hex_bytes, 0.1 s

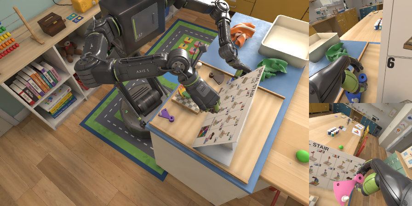R 155 614 381, 12 98 13, 73 0 -68, 23, tips 14 27 124, 24 65 125, 6 65 125, -10 43 56, -22 42 51. L 446 902 698, 4 92 -39, -99 0 -11, 40, tips 15 -19 125, 24 -74 126, 6 -74 125, -10 -40 66, -21 -39 59. Base. Camera 1713, -5 84 54, 100 6 0

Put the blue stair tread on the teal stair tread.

800800800800800800EA48008008008008008008008008008008008008008008007E480384B800800800C928007DB800800830800800831800800800800800800800800800800
